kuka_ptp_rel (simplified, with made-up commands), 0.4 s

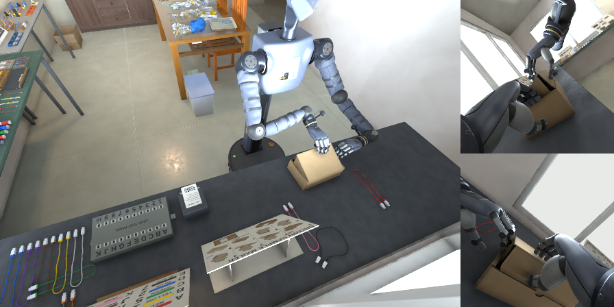R joints 46 11 -90 108 -19 -96 87, 478 58 119, 48 0 -88, 88 0 48, 46, tips 15 15 124, 21 76 125, 4 76 125, -12 73 122, -27 74 109. L joints 26 28 -19 62 113 -86 -97, 510 163 70, 3 -68 -73, 0 73 -68, 40, tips 15 -20 125, 21 -74 125, 4 -75 125, -12 -75 122, -28 -77 109. Torso joints 729. Base. Camera 929 -693 1012, -55 25 -80, 39 92 2

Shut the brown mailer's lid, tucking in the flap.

R: PTP_REL {A1 -0.51, A2 0.06, A3 -0.83, A4 -0.38, A5 -1.58, A6 0.15, A7 0.73}
R: GRIP(29.5)
R: SET_thumb({thumb_x -0.7, thumb_y -1.6, thumb_z 0.3})
R: SET_little({little_x 0.0, little_y -2.2, little_z 0.0})
L: GRIP(24.6)
L: SET_index({index_x -1.3, index_y 0.3, index_z -0.3})
